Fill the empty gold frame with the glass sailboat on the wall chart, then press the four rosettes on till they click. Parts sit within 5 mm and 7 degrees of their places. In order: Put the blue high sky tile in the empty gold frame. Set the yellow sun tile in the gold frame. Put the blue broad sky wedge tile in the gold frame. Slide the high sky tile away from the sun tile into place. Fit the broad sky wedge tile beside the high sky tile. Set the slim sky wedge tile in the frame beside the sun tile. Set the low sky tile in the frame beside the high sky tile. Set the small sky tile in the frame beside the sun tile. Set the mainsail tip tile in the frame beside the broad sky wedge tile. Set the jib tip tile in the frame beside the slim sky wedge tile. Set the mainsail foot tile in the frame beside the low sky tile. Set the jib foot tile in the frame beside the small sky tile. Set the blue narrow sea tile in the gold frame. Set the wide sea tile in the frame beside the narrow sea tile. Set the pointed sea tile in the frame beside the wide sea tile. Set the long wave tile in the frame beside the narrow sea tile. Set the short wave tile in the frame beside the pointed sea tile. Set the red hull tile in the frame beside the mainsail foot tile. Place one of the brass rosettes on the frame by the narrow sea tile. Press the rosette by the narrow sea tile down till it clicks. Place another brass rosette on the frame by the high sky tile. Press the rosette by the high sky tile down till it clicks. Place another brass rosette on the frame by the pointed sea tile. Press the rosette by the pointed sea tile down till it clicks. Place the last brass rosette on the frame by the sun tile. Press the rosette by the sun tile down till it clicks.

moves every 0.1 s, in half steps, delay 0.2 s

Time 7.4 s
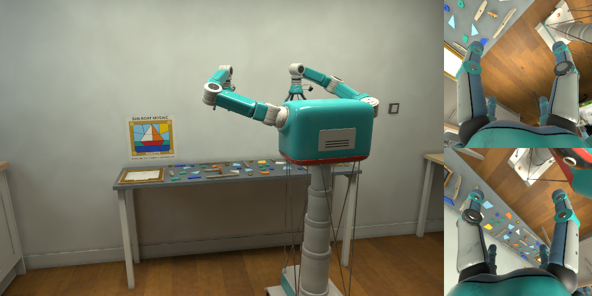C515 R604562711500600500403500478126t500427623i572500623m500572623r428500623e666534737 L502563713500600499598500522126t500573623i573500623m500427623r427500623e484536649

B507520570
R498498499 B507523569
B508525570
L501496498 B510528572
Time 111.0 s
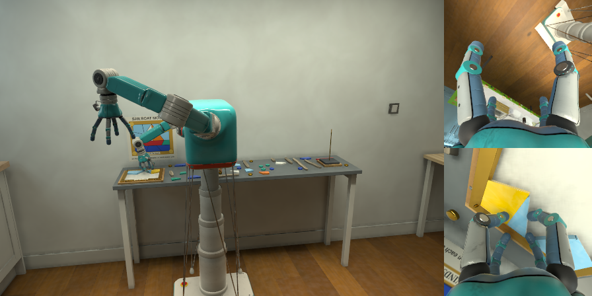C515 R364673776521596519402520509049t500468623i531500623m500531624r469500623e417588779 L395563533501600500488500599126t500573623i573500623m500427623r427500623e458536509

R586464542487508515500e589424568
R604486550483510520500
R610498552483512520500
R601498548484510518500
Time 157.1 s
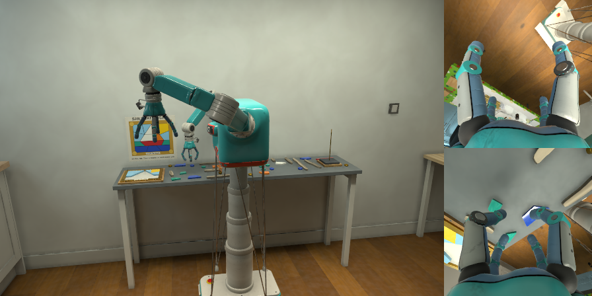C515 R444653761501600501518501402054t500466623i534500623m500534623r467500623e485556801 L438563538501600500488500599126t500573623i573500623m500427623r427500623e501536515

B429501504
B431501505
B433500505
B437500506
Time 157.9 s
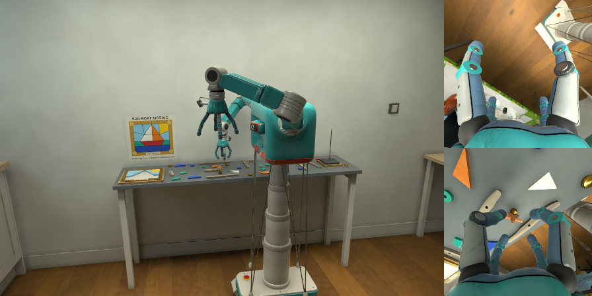C515 R503653767501600501519501402054t500466623i534500623m500534623r467500623e546556808 L499563545501600500487500599126t500573623i573500623m500427623r427500623e564536523

B472500504
B481500502
B491500501
hold
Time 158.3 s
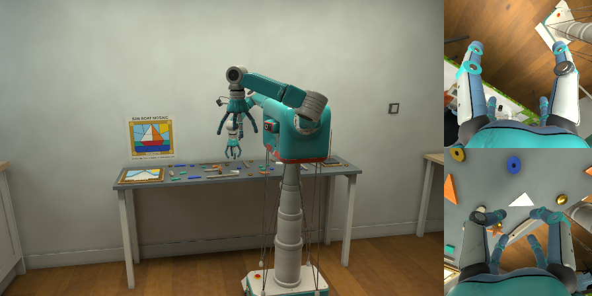C515 R516653769501600501520501402054t500466623i534500623m500534623r467500623e557556810 L514563546501600500487500599126t500573623i573500623m500427623r427500623e577536524

hold
hold
hold
hold
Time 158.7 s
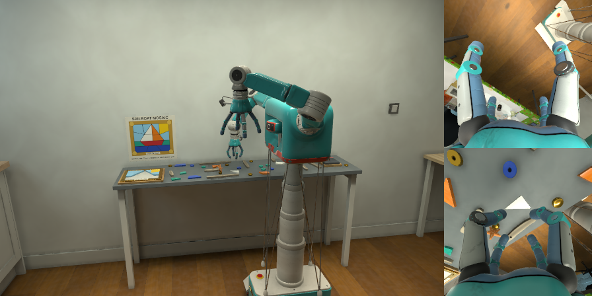C515 R517653769501600501520501402054t500466623i534500623m500534623r467500623e558556810 L515564546501600500486500599126t500573623i573500623m500427623r427500623e578536524

hold
hold
hold
hold
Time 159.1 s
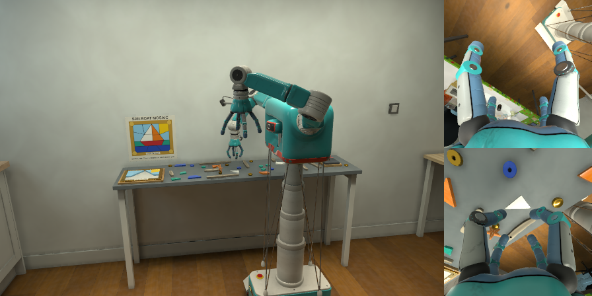C515 R517653769501600501520501402054t500466623i534500623m500534623r467500623e557556810 L515563546501600500486500599126t500573623i573500623m500427623r427500623e578536524

R506522502t500503500i498500500m500498500r503500500
R507546505t500504499i496500499m500496499r504500499
R508556506t500507498i490500498m500490498r510500498
R509552504t500502500i498500500m500498500r502500500
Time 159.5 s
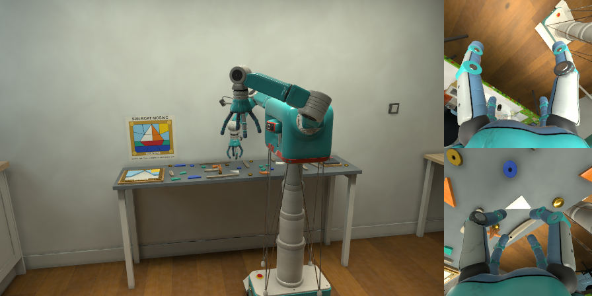C515 R518657769501600501520501402052t500468623i533500623m500533623r468500623e557560810 L515563546501600500486500599126t500573623i573500623m500427623r427500623e578536524

R506532502t500504499i494500499m500495499r506500499
R502508501t500498501i503500501m500503501r496500501
hold
Rt500497501
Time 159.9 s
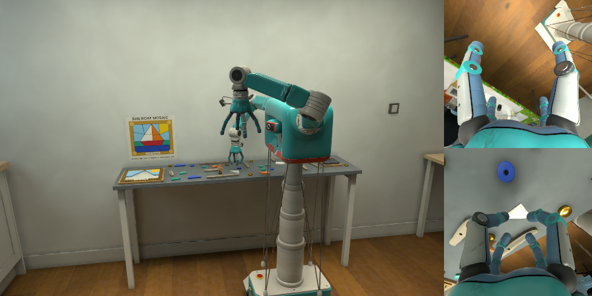C515 R519665770501600501520501402043t500472622i528500622m500528622r473500622e555565810 L515563546501600500486500599126t500573623i573500623m500427623r427500623e578536524

hold
hold
R505506496500496500500
R507514493500494500500
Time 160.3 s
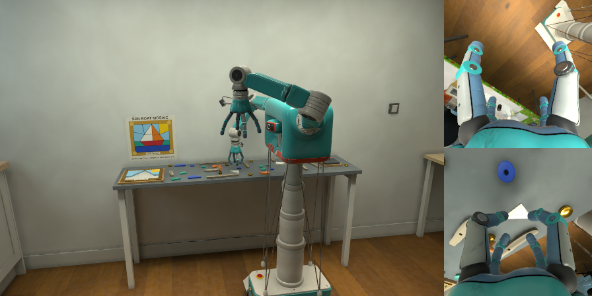C515 R519665770501600501520501402047t500470623i530500623m500530623r470500623e556565810 L515563546501600500486500599126t500573623i573500623m500427623r427500623e578536524

R508530496
R504542501
R502550501
R500546500
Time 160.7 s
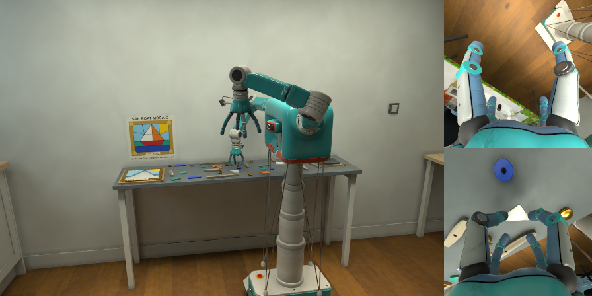C515 R520669769501600501523501403047t500470623i530500623m500530623r470500623e555568809 L515563546501600500486500599126t500573623i573500623m500427623r427500623e578536524

R501534498
R502520501
R502508501
hold
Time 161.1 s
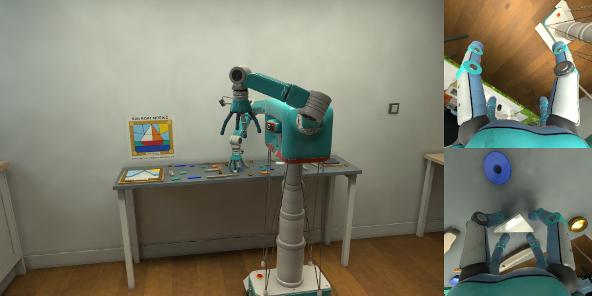C515 R520680769501600501522501403047t500470623i530500623m500530623r470500623e554577808 L515563546501600500486500599126t500573623i573500623m500427623r427500623e578536524

hold
hold
hold
Rt500505500i495500500m500496500r504500500
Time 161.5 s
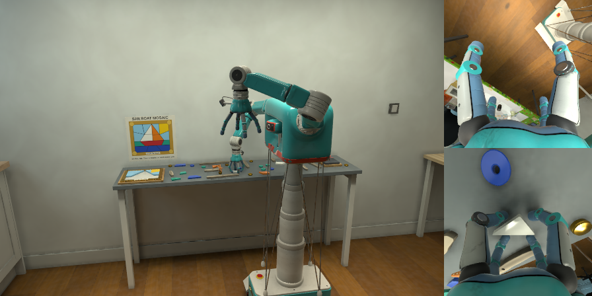C515 R520680769501600501522501403047t500470623i530500623m500530623r470500623e554577808 L515563546501600500486500599126t500573623i573500623m500427623r427500623e578536524

hold
Rt500505500m500496500r504500500
Rt500505500i495500500m500495500r505500500
Rt500505500i495500500
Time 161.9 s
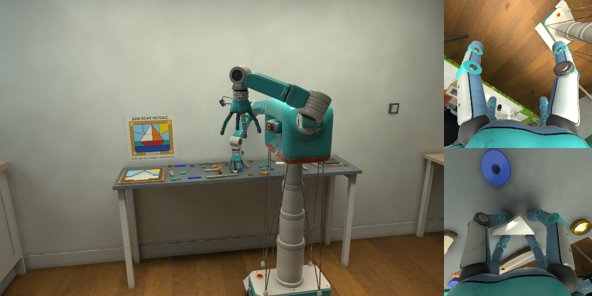C515 R520680769501600501522501403040t500474623i527500623m500527623r472500623e554577808 L515563546501600500486500599126t500573623i573500623m500427623r427500623e578536524

Rt500503500m500495500r505500500
Ri499500500m500499500r501500500
Rt500505498i494500498m500493498r507500498
Rt500510496i488500495m500488495r512500495
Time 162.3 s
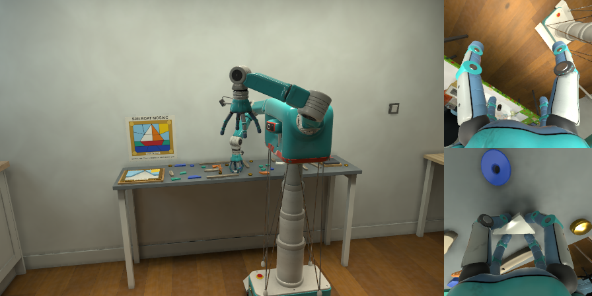C515 R520680769501600501523501403035t500476624i524500623m500525624r474500623e554577808 L515563546501600500486500599126t500573623i573500623m500427623r427500623e578536524

Rt500512494i485500493m500484493r516500493
Rt500511495m500486494r514500494
R500494500t500511495
R500482500m500488495
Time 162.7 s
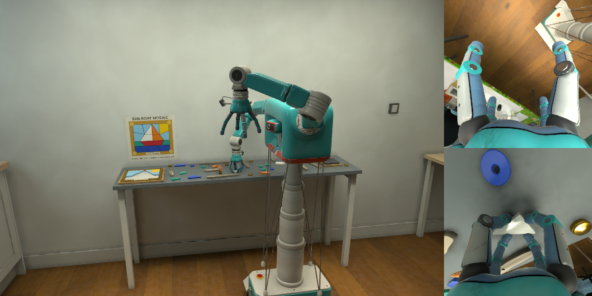C515 R520680769501600501522501403032t500477623i523500623m500523623r476500622e554577808 L515563546501600500486500599126t500573623i573500623m500427623r427500623e578536524

R500468500
R497430500500502500500
R490372500500506500500
R474366501500524500500
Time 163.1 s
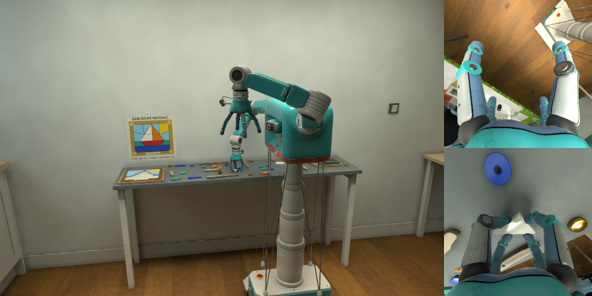C515 R520677769501600501523501403032t500477623i522500623m500522622r476500622e554574809 L515563546501600500486500599126t500573623i573500623m500427623r427500623e578536524

R452416505500548500500
R429464510500572500500
R409490514502588501500
R402498513502596501500
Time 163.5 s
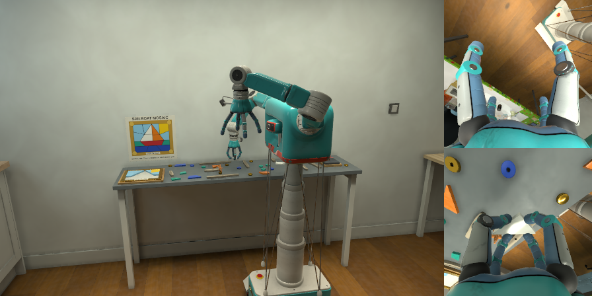C515 R514654770501600501504501400032t500477623i522500623m500522622r476500622e556559809 L515563546501600500486500599126t500573623i573500623m500427623r427500623e578536524

R402498513502600501500
R403498515502600501500e452540478
R409500514503594502500i486499494r513499495e450536474
R423500511503576502500i486499494r513499495e454526475
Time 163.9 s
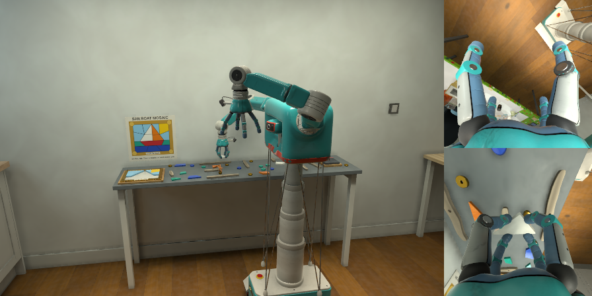C515 R491653773501600501432502427032t500477623i522500623m500522622r476500622e545569805 L515563546501600500486500599126t500573623i573500623m500427623r427500623e578536524

R448498507502554501500i486499494r513499495e471522482
R472494505500532503500i486499494r513499495e487512491
R492498504i486498494r513498495
Ri486498494r513498495
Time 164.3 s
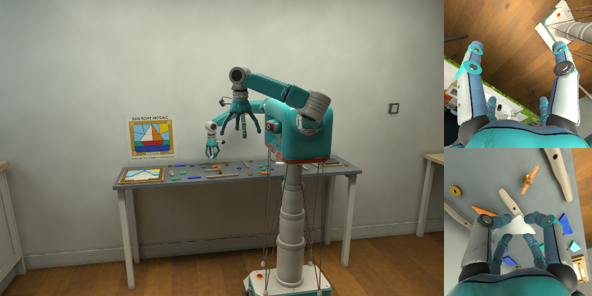C515 R477653775501600501406502466032t500477623i522500623m500522622r476500622e539574802 L515564546501600500486500599126t500573623i573500623m500427623r427500623e578536524

Ri486498494r513498495
Ri486498494m501488495r513498495
R503496500500500500500i486498494m501488495r513498495 B502500501
R503496500i486498494m501488495r513498495 B507500501
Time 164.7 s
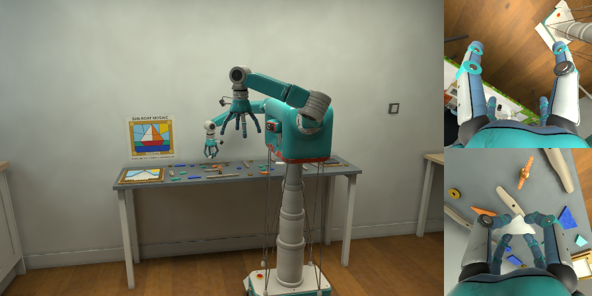C515 R476653775501600501404501471032t500477623i522500623m500522622r476500622e538574801 L515563546501600500487500599126t500573623i573500623m500427623r427500623e578536524

Ri486498494m501488495r513498495 B516500501
Ri486498494m501488495r513498495 B524500501
Ri486498494m501488495r513498495 B532500501
Ri486498494m501488495r513498495 B540500501
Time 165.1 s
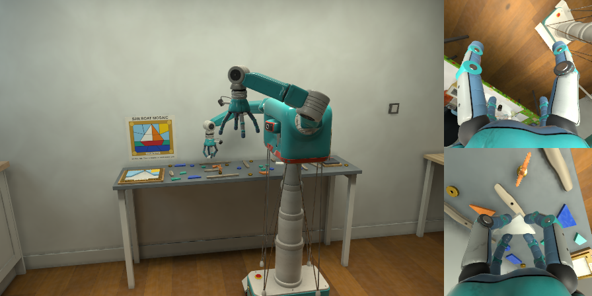C515 R472653775500600501404501472032t500477623i522500623m500522622r476500622e532574800 L511563546501600500486500599126t500573623i573500623m500427623r427500623e572536523

Ri486498494m501488495r513498495 B547500501
Ri486498494m501488495r513498495 B554500501
Ri486497494m501488495r512497495 B559500502
Ri486497494m501488495r512497495 B564500502
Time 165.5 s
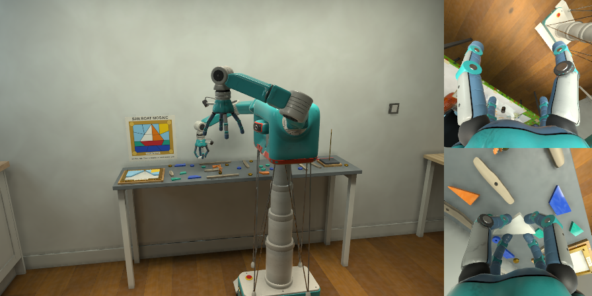C515 R457653772501600501404501471032t500477623i522500623m500522622r476500622e518574799 L496563544501600500486500599126t500573623i573500623m500427623r427500623e558536522

Ri486497494m501488495r512497495 B567500502
Ri486497494m501488495r512497495 B570500501
Ri486497494m501488495r512497495 B571500501
Ri486497494m501488495r512497495 B572501501
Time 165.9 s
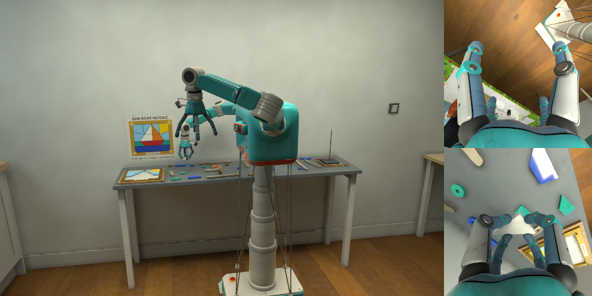C515 R429653768501600501404501471032t500477623i522500623m500522622r476500622e491574795 L469563540501600500486500599126t500573623i573500623m500427623r427500623e532536518

Ri486497494m501488495r512497495 B571501501
Ri486497493m501488495r512497495 B569501499
Ri486497493m501488495r512497495 B566500497
Ri486497493m501489495r512497495 B562500498
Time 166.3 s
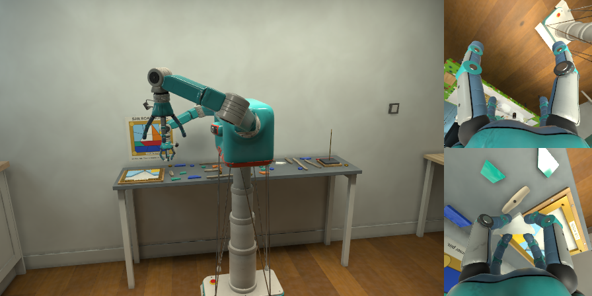C515 R398654763501600501405501470032t500477623i522500623m500522622r476500622e460574790 L439564535501600500485500599126t500573623i573500623m500427623r427500623e503536513

Ri486497494m501489495r512497495 B557500498
Ri486497494m501489495r512497495 B552500498
Ri486497494m501489496r512497495 B545500498
R504496501i486497494m501489496r512497495 B538500499
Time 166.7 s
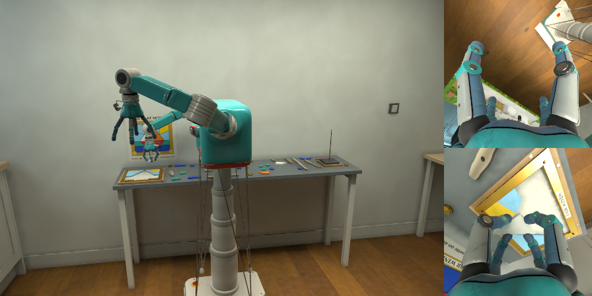C515 R371653759501600501404501470032t500477623i522500622m500522622r476500622e433574786 L413564531501600500485500599126t500573623i573500623m500427623r427500623e476536509

Ri486497494m501489496r512497495 B530500499
Ri486497494m501489496r512497495 B521500499
Ri486497494m501489496r512497495 B513500499
Ri486497494m501489496r512497495
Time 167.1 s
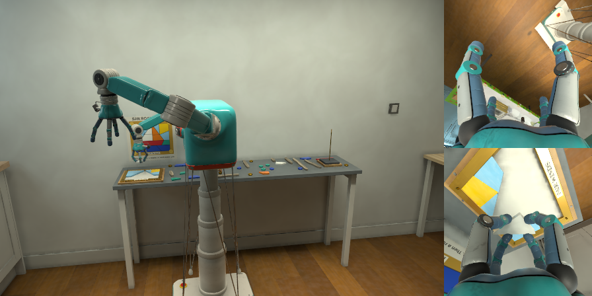C515 R355654757501600501404501470032t500477623i522500622m500523622r476500622e417574784 L396564528501600500485500599126t500573623i573500623m500427623r427500623e460536507

Ri486497494m501489496r512497495
Ri486497494m501489496r512497495
Ri486497494m501489496r512497495
Ri486497494m501489496r512497495
